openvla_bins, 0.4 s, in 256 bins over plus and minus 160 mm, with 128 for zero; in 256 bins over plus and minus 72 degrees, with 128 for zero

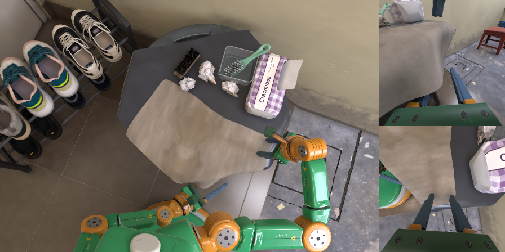R 231 65 997, -26 4 96, 58 -79 19, 40. L 102 177 1093, 78 -43 45, 55 81 -19, 42. Camera 1475, 0 -22 -98

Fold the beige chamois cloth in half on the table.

127 131 140 128 128 129 111 135 124 129 128 128 129 33
